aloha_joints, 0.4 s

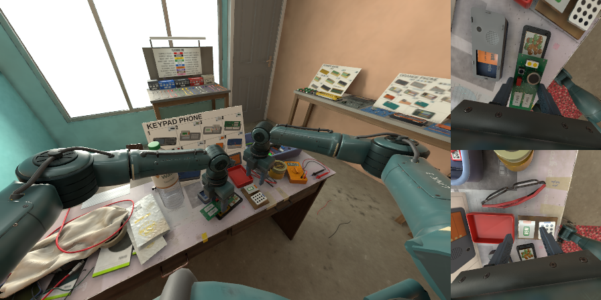R joints 79 46 -88 90 83 -83 -75, 505 -244 79, 1 1 -100, -88 -48 -1, 56. L joints 87 -1 -104 76 91 -75 16, 438 -77 56, -1 0 -100, -88 -48 1, 49. Torso joints 327. Base. Head -14 36. Camera 114 -21 531, 78 -20 -59, -24 -97 0
[1.513, -0.019, -1.819, 1.333, 1.580, -1.315, 0.285, 0.45, 1.387, 0.804, -1.543, 1.569, 1.444, -1.457, -1.304, 0.51, 0.327, 0.000, 0.000, 0.000, -0.246, 0.628]

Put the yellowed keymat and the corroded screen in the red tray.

[1.575, 0.197, -1.838, 1.660, 1.563, -1.306, 0.390, 0.40, 1.346, 0.679, -1.557, 1.674, 1.383, -1.454, -1.069, 0.51, 0.328, 0.000, 0.000, 0.000, -0.246, 0.628]
